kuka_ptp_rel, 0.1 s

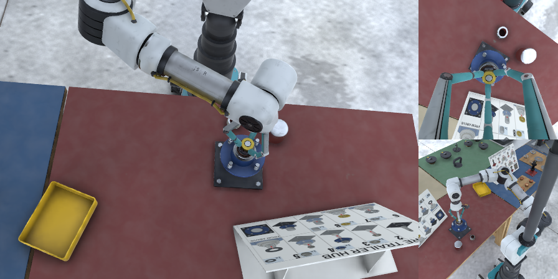R joints 112 6 -98 80 -73 87 154, 493 141 158, 0 0 -100, -15 99 0, 27, tips 0 -18 198, 19 10 199, -17 9 198. Torso joints 285. Base. Camera 942 42 1116, -42 0 -91, -19 98 9

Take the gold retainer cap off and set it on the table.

PTP_REL {A1 0.28, A2 0.03, A3 0.20, A4 -0.13, A5 0.23, A6 0.31, A7 -0.11}
GRIP(28.7)
